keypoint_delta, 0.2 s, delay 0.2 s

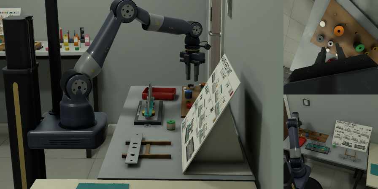R 221 505 2102, 0 100 0, 72 0 -70, 34. Base. Camera 570, -1 27 96, 100 2 0

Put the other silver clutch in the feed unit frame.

R500535500500500501500500501 B500500500
